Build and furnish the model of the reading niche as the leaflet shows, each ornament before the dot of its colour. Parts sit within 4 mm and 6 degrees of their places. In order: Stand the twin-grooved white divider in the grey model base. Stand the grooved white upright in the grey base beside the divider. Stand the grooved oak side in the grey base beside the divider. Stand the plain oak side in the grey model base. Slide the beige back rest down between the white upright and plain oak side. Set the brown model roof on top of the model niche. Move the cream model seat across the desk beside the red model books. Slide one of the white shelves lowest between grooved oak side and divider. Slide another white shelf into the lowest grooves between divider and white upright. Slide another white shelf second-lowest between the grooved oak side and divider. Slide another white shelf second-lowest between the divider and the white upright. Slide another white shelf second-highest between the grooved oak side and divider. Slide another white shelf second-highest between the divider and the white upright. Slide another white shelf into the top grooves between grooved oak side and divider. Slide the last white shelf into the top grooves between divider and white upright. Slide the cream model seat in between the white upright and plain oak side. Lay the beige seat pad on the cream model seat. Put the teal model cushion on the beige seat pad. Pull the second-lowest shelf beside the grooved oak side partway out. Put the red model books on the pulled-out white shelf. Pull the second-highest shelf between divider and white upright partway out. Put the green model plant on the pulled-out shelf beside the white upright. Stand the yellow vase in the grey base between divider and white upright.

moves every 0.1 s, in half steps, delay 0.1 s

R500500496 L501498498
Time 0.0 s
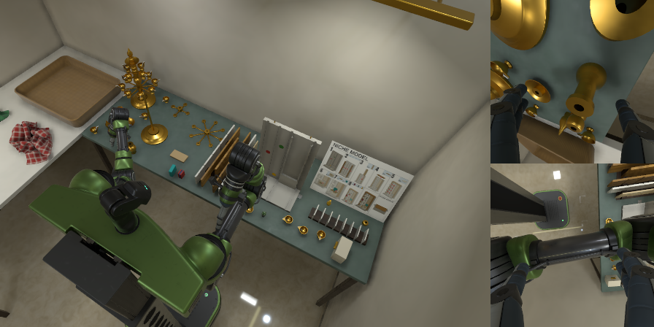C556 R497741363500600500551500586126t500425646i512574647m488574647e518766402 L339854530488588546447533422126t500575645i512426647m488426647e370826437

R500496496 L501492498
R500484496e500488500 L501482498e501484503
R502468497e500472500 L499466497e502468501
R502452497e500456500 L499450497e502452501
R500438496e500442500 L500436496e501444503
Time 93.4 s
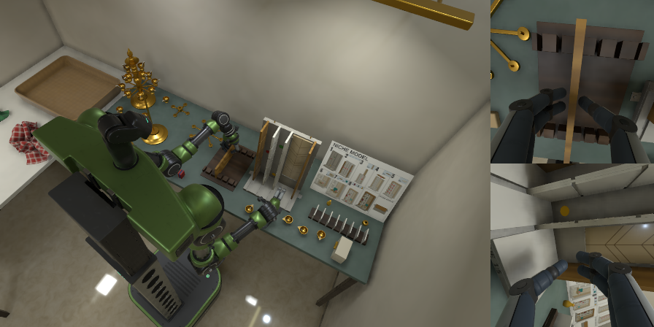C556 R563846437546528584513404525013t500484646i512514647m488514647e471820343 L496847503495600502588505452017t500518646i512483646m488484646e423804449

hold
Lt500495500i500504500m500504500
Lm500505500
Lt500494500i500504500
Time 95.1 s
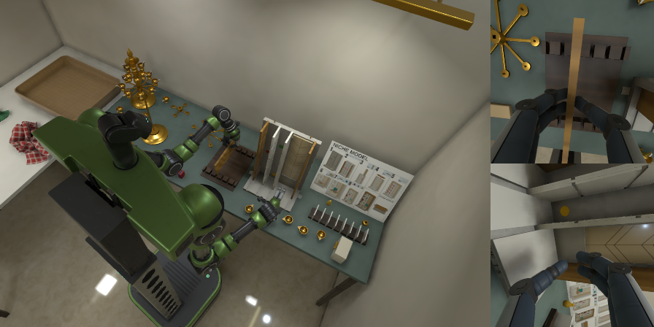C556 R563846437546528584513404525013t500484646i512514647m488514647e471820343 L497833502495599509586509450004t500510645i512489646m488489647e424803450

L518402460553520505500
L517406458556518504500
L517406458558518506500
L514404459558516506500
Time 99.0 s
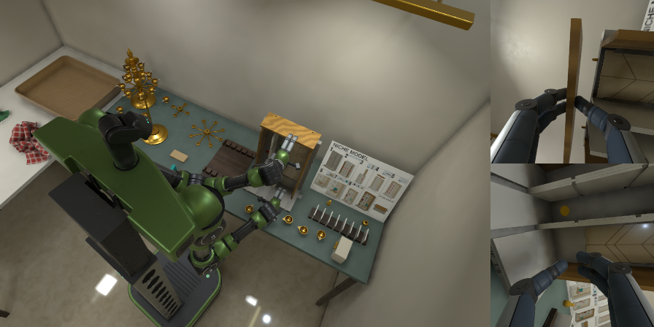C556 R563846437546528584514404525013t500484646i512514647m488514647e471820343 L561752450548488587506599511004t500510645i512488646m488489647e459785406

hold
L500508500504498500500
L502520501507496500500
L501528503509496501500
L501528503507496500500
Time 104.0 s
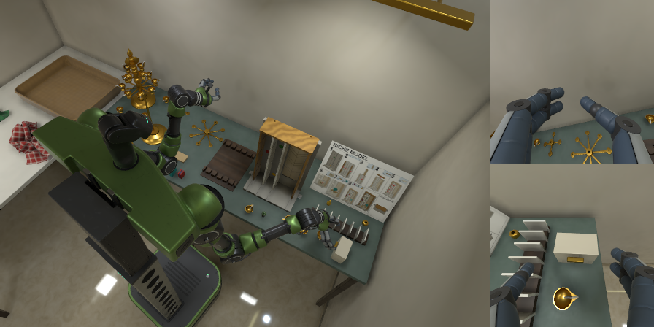C556 R622838377560573467455497411114t500434645i512565647m488564646e501815353 L469753527535529589578543455024t500521645i512480647m488480646e412806454

R522510481508514505500 L363530534482496479500
R513508487 L359528525483494478500
R507504493 L358526515483492478500
R503502495 L358526505484490476500
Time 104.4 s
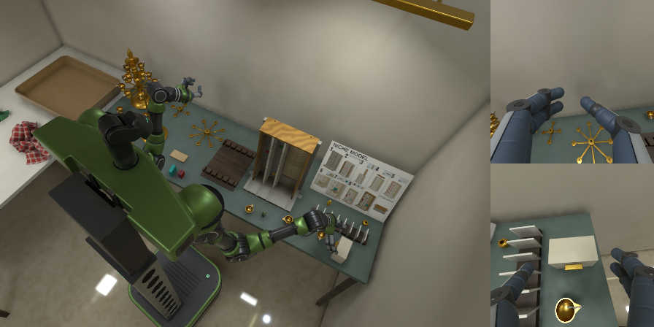C556 R625840374555577466448499414114t500434645i512565647m488564646e504814353 L449758533537534587583531453024t500521645i512480647m488480646e400809453

L358522496485490474500
L364520488488488474500
R498500499 L371516480488488474500
L392512477492490476500
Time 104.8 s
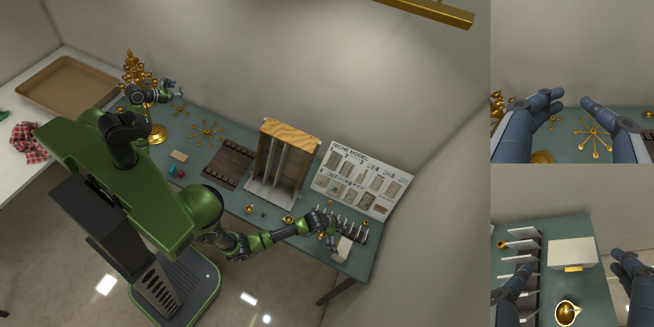C556 R626840373555577466448499415114t500434645i512565647m488564646e504814353 L423762532537536586589512456024t500521645i512480647m488480646e386814445

L416508480493492481500
L446504485496494488500
L470502491
L484500495
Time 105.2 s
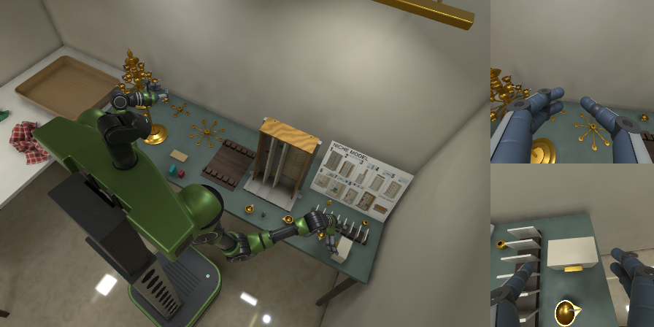C556 R626840373555576466448499415114t500434645i512565647m488564646e504814353 L410764529537535586592501460024t500521645i512480647m488480646e381815441

L493498496501498498500
hold
hold
hold
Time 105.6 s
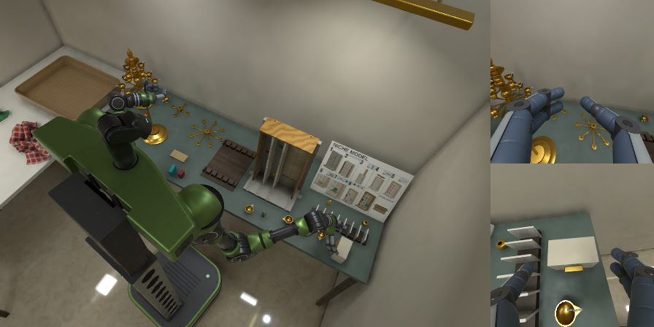C556 R626840373555576466448499415114t500434645i512565647m488564646e504814353 L409764529537535586592500461024t500521645i512480647m488480646e381815440

L498500499
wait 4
L499500497
hold
hold
L499498497
hold
hold
R510514492
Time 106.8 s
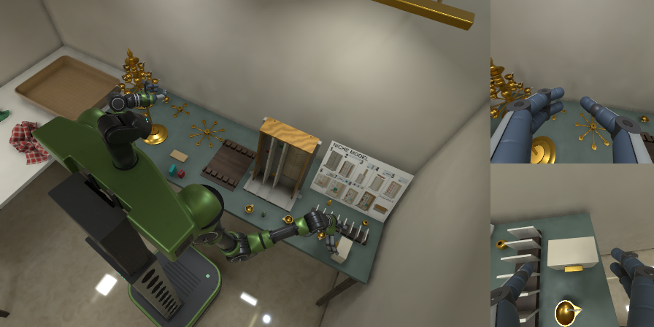C556 R626840373555576466448499415114t500434645i512565647m488564646e504814353 L409764529537534586592500461024t500521645i512480647m488480646e381816440

R521528485503500499500
R531544477
R536550476
R534548476
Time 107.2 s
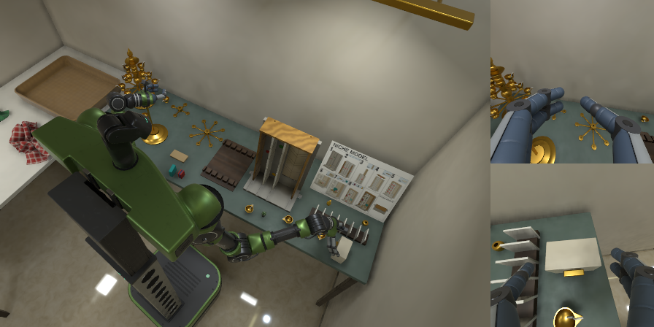C556 R629845371555577467448500415114t500434645i512565647m488564646e507813353 L409764529537534586592500461024t500521645i512480647m488480646e381816440

R529540480
R518526486501500498500
R511514490
hold
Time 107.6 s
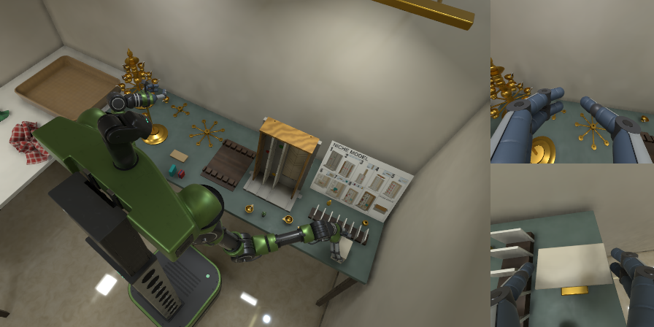C556 R634852368555577467448501415114t500434645i512565647m488564646e510812353 L409764529537534586592500461024t500521645i512480647m488480646e381816440

R502502497
hold
R498500499
hold
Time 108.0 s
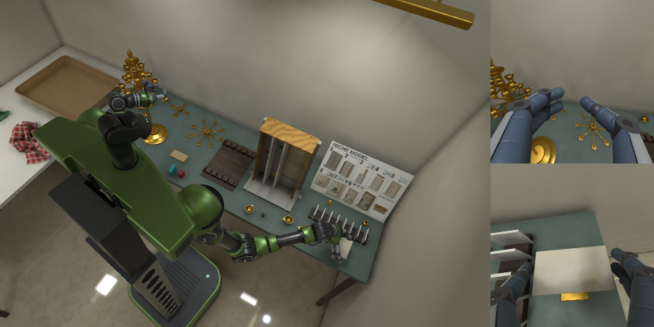C556 R635853368555577467448501415114t500434645i512565647m488564646e510812353 L409764529537534586592500461024t500521645i512480647m488480646e381816440

hold
R498498499t500506500i500495500m500494500
hold
Rt500506500
Rt500506500i500495500m500494500
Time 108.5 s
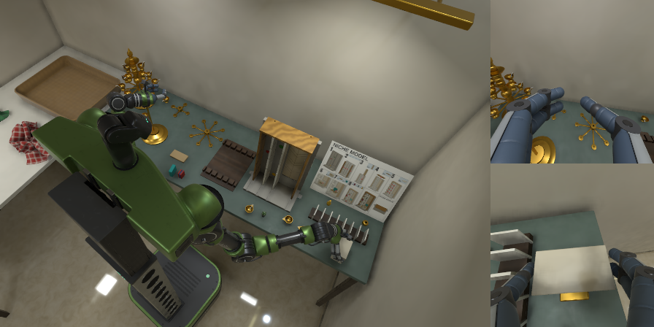C556 R634853368555577467448501415103t500439645i512560647m488559646e510812352 L409764529537534586592500461024t500521645i512480647m488480646e381816440

Rt500506500i500495500m500494500
Rt500506500i500495500m500494500
Rt500500501i500495500m500499500
Rt500506501i500497501m500495501
Rt500516501i500490501m500488501
Rt500527499i500483501m500480501
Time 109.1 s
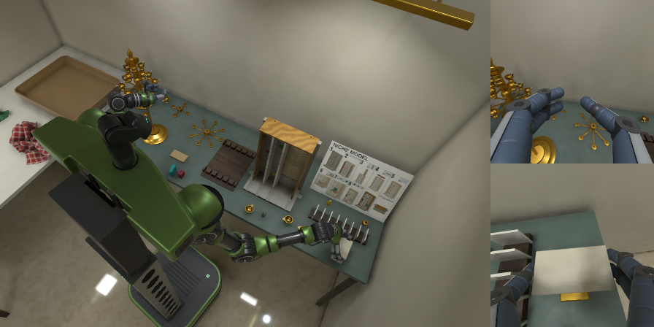C556 R635853368555577467448501415096t500443645i512556647m488556646e510812352 L409764529537534586592500461024t500521645i512480647m488480646e381816440

R498488499t500529498i500479500m500477500
R498472499i500478500m500476500
R493450503
R484436507500498500500
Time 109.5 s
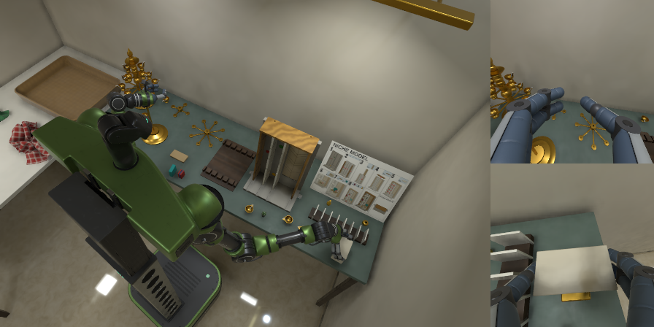C556 R634850368555577467448501415094t500445645i512556647m488556646e510812353 L410764529537534586592501461024t500521645i512480647m488480646e381816440

R460432522500492500500
R428440540498484499500
R397452558498478499500
R380466567497474501500
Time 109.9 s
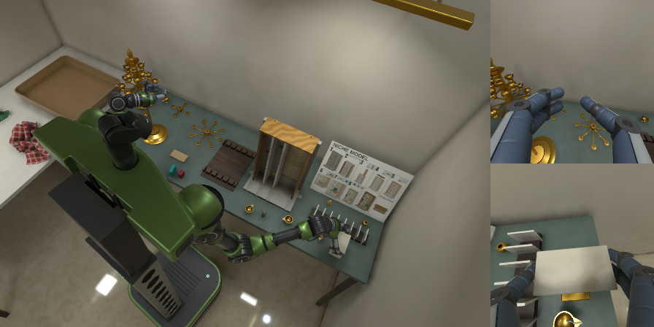C556 R625840374558576471454501411094t500445645i512556647m488556646e503815352 L410764529537534586592501461024t500521645i512480647m488480646e381816440

R373476571497474501500
R372482573497472501500
R370486572497472501500
R371488570497470501500
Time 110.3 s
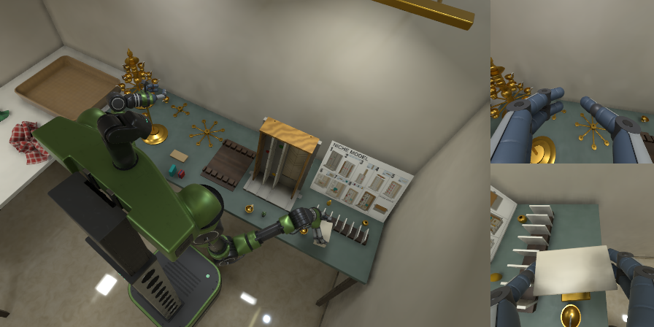C556 R607837384561576478466499406094t500445645i512556647m488556646e491818351 L409764529537534586592500461024t500521645i512480647m488480646e381816440

R371490570497470501500
R369490569499468502500
R369492569499468502500
R368494568499466502500
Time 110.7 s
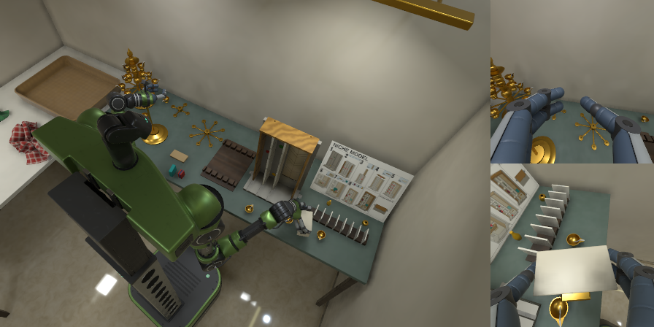C556 R583835397564576489485498401094t500445645i512556647m488556646e474820345 L409764529537534586592500461024t500521645i512480647m488480646e381816440

R369496569496466502500
R370498568496466502500
R370498568499466502500
R369502566499464502500
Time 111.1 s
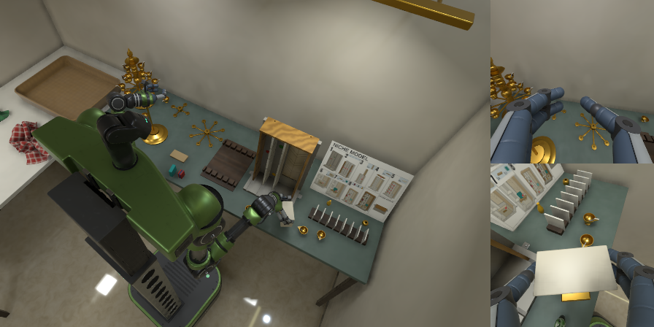C556 R565834408565576498502495400094t500445645i512556647m488556646e467819340 L409764529537534586592500461024t500521645i512480647m488480646e381816440

R369504566501464503500
R369506566501464503500
R369508566501464503500
R369510566501462503500
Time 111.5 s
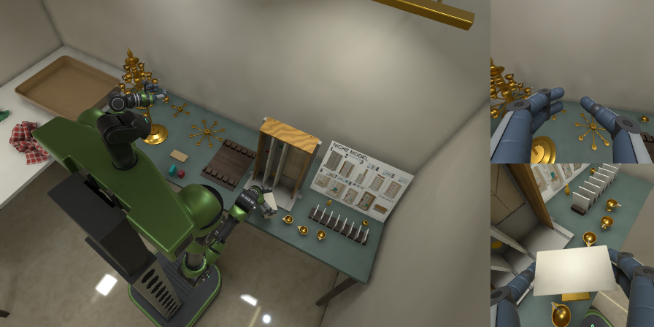C556 R540835420563577512524495403094t500445645i512556647m488556646e462818329 L409764529537534586592500461024t500521645i512480647m488480646e382816440

R369510566502462504500
R368512564502462504500
R368514564503464502500
R368516564503464502500
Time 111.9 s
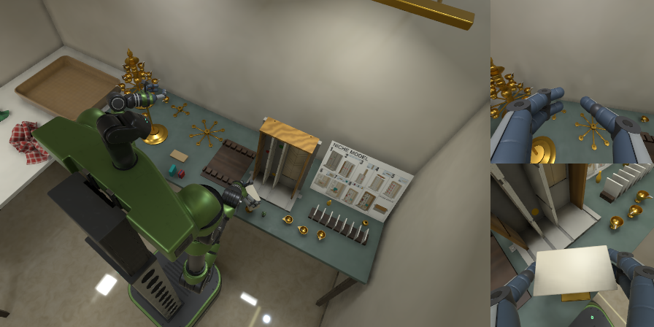C556 R519837431559577525544496410094t500445645i512556647m488556646e466817323 L409764529537534586592500461024t500521645i512480647m488480646e382816440

R368516564503464502500
R368514564502464504500
R368514564502464504500
R368514564502464504500
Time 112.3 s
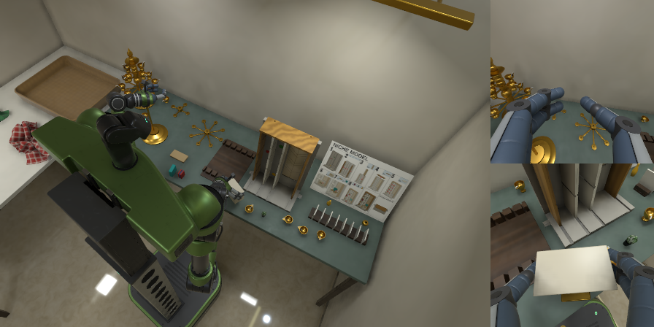C556 R500839441553577535558497419094t500445645i512556647m488556646e470817323 L409764529537534586592500461024t500521645i512480647m488480646e382816440

R366514563503464502500
R366512563503466502500
R366512563503466502500
R366510563502468504500
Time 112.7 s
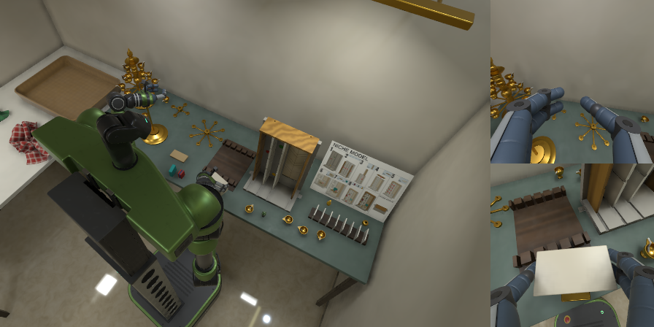C556 R479841451544577546573499432094t500445645i512556647m488556646e474818329 L409764529537534586592500461024t500521645i512480647m488480646e382816440

R367512561502468504500
R371514559501470503500
R387520549502474501500
R413526537502480501500
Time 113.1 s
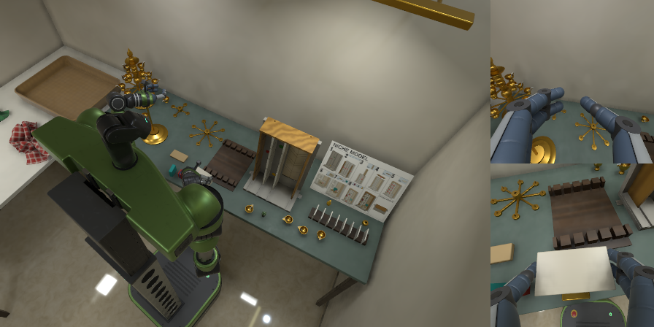C556 R457844461535577553584500445094t500445645i512556647m488556646e475819339 L409764529537535586592500461024t500521645i512480647m488480646e382816440

R444528522502486501500
R472522511
R489514503
hold
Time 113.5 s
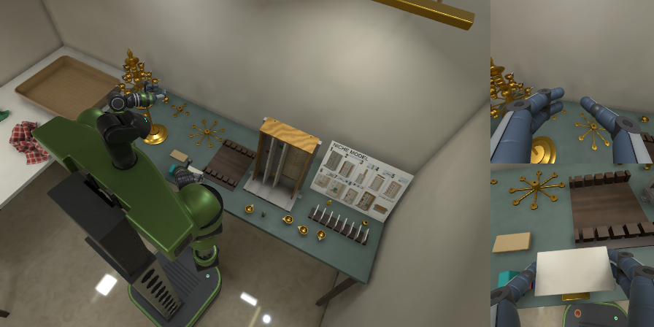C556 R448848466531577556588500452094t500445645i512556647m488556646e473820345 L409764529537534586592500461024t500521645i512480647m488480646e382816440

R499502497
hold
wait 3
R503500495
hold
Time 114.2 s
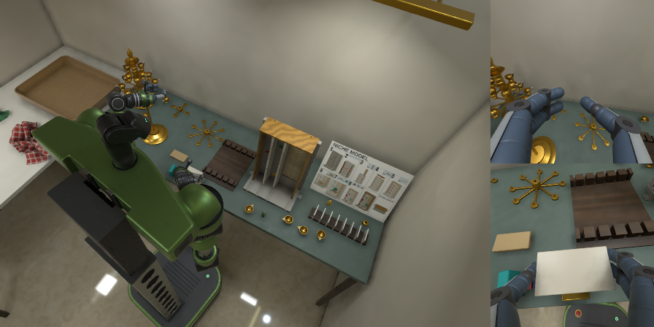C556 R448849466530577556588501452094t500445645i512556647m488556646e473820345 L409764529537534586592500461024t500521645i512480647m488480646e382816440

hold
hold
hold
R501500498496500500500
R498504499493500500500
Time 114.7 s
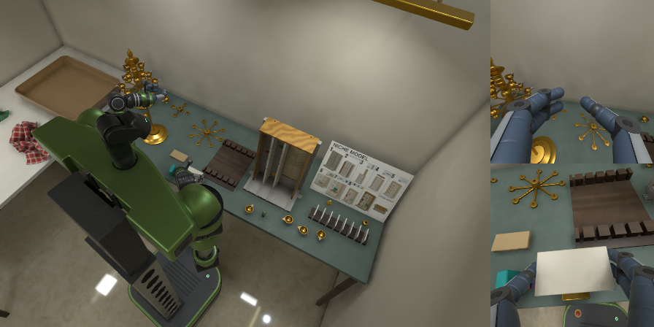C556 R448849465530577556588500452094t500445645i512556647m488556646e473820345 L409764529537534586592500461024t500521645i512480647m488480646e382816440

R497506501491500499500
R497508501491500499500
R499508502
R500508500
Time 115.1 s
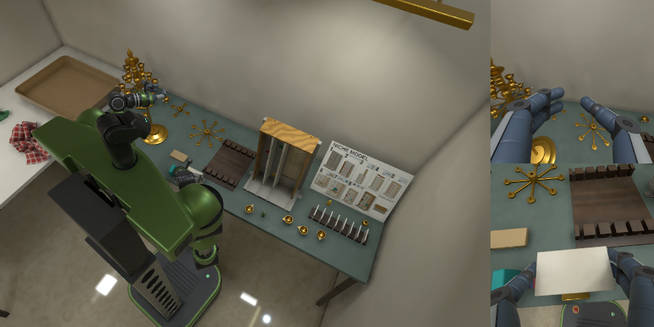C556 R448851466531580552588497452094t500445645i512556647m488556646e472820347 L409764529537535586592500461024t500521645i512480647m488480646e382816440

hold
hold
R500500496
R499500497
hold
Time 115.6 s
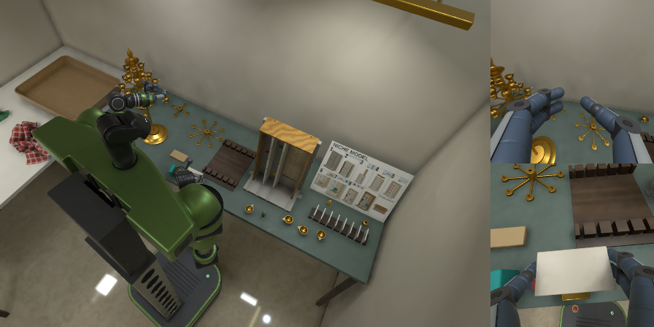C556 R448852466531580552588497452094t500445645i512556647m488556646e472820347 L409764529537534586592500461024t500521645i512480647m488480646e382816440

hold
Rt500520500i500483501m500482501
Rt500507501i500494501m500494501
Rt500499500i500501500m500501500
Rt500498500i500502500m500502500
Rt500497500i500503500m500503500
Rt500496500i500504500m500504500
Rt500490500i500508500m500507500
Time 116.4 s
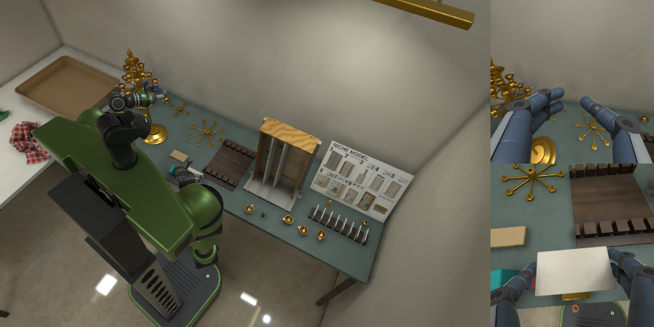C556 R447852466531580552588497452101t500442645i512560647m488560646e472820347 L409764529537534586592500461024t500521645i512480647m488480646e382816440

Rt500493500i500505500m500504500
Ri500502500
hold
R500498496
R498490492
R494480487
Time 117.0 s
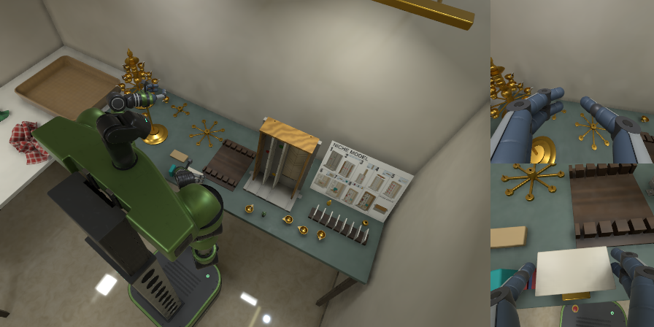C556 R447852466531580552588497452112t500435645i512565647m488564646e472820347 L409764529537534586592500461024t500521645i512480647m488480646e382816440

R489462479
R485450474
R484444473
R487448475
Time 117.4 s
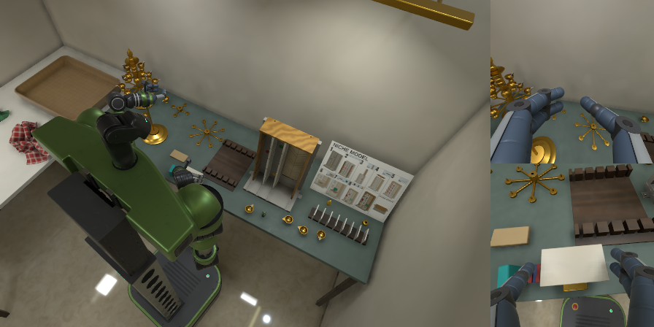C556 R446846463531580552588497452112t500435645i512564647m488564646e473820346 L409764529537534586592500461024t500521645i512480647m488480646e382816440

R490462482
R494476487
R497486493
R500492496
